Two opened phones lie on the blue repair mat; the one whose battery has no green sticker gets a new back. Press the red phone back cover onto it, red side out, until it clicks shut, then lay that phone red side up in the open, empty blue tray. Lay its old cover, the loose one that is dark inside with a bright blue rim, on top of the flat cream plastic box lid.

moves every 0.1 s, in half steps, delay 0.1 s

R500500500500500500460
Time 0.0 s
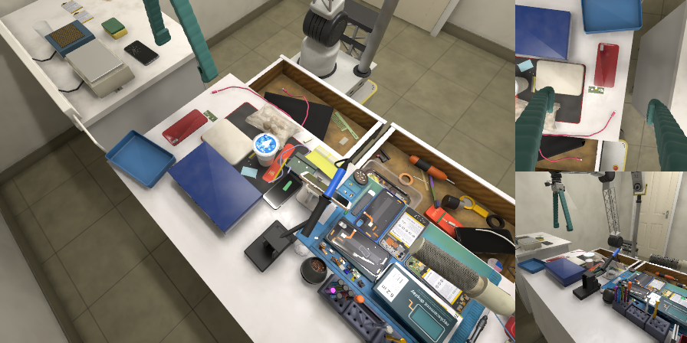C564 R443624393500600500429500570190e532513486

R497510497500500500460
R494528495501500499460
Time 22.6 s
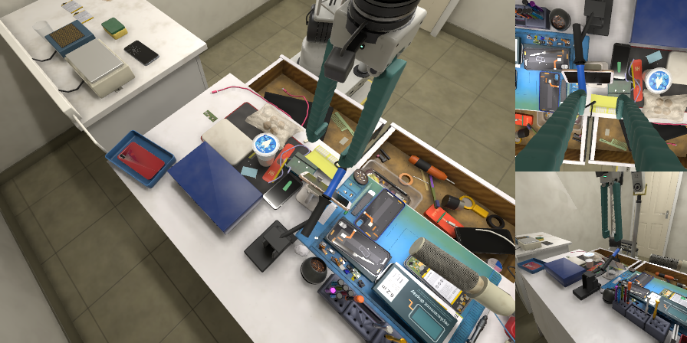C564 R539623321507599510430498571064e550526438

R611498486
R611500486
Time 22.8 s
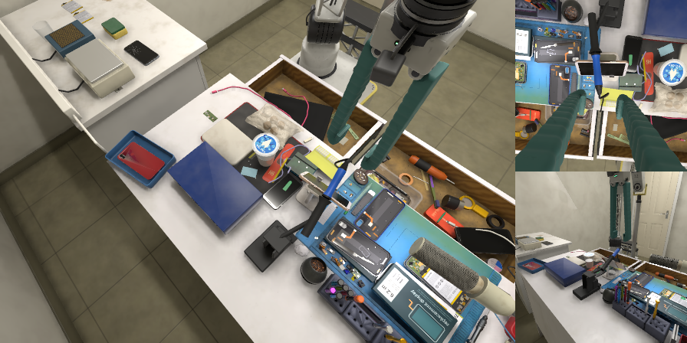C564 R550623320507599510430498571064e554526438

R613500488
R610500488
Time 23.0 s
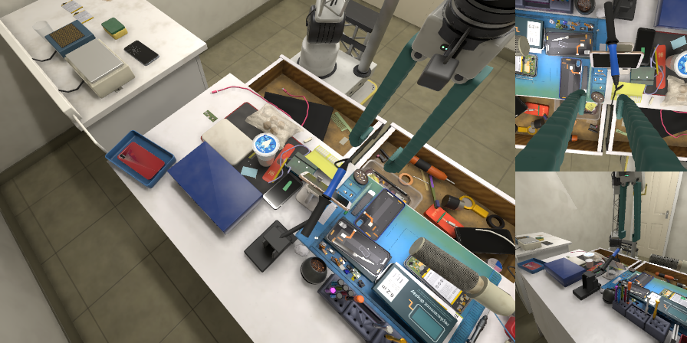C564 R562623318508599510430498571064e559527437

R609504487
R603524487
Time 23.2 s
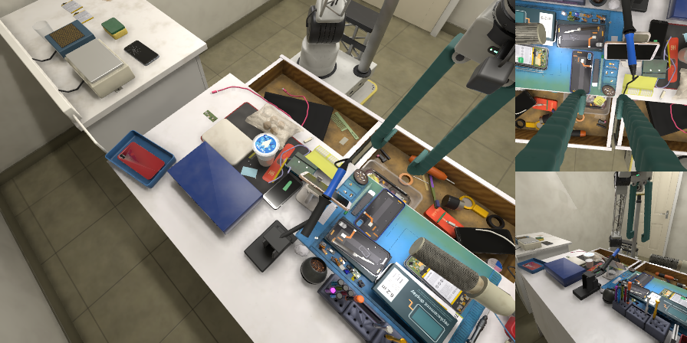C564 R574623317508599510430498571064e563527435

R592548487
R563578491
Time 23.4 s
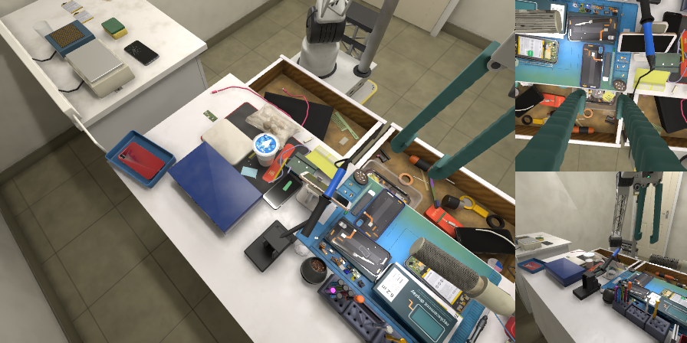C564 R585627315508599510430498571064e568528434

R537596493498500496500
R515608495
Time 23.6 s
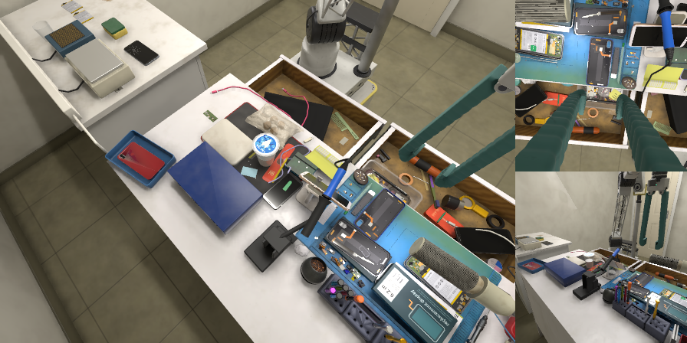C564 R591636314508599510430498571064e571529432

R507608496
R504600496
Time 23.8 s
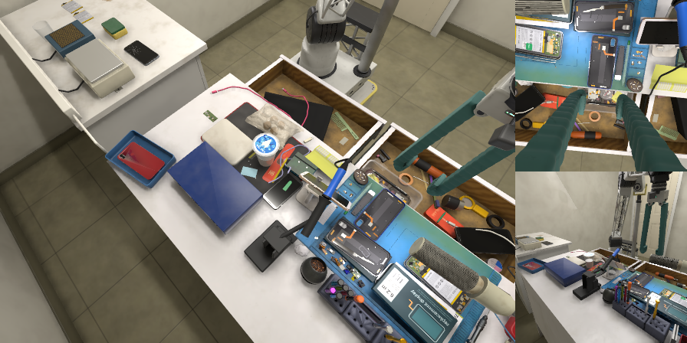C564 R593648314509599510429499571064e571530431

R504586496
R503564497
